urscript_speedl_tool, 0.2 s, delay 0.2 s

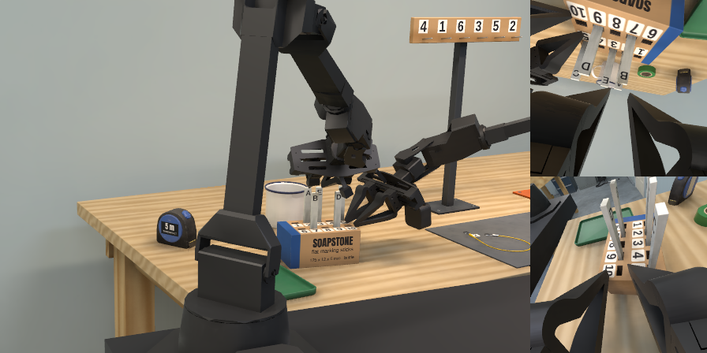R 174 427 1425, -72 55 -43, -52 0 85, 24. L 100 349 1394, -24 57 78, -96 -1 -28, 22. Camera 498, 1 24 97, 100 -3 0

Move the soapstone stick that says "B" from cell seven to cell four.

speedl(in_tool([0.000, 0.000, 0.000, 0.00, 0.00, 0.00]), a=5) # right
rq_move(162) # right
speedl(in_tool([0.015, -0.001, 0.010, 0.00, 0.00, 0.00]), a=5) # left
rq_move(170) # left
